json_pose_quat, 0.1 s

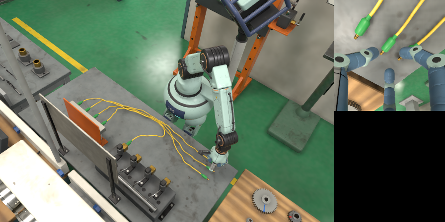R 261 399 903, 1 1 -100, -99 -17 -1, 37, tips 0 -27 146, 23 13 147, -23 14 146. Base. Camera 981 515 2117, -53 -33 -78, -63 77 10
{"arm": {"position": [0.261, 0.399, 0.903], "rotation": [0.004, -0.764, 0.645, -0.001], "gripper": 0.037, "thumb": [0.000, -0.027, 0.146], "index": [0.023, 0.013, 0.147], "middle": [-0.023, 0.014, 0.146]}, "base": [0.000, 0.000, 0.000]}

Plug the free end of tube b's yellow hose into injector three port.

{"arm": {"position": [0.261, 0.396, 0.898], "thumb": [0.000, -0.028, 0.147], "middle": [-0.023, 0.013, 0.147]}}
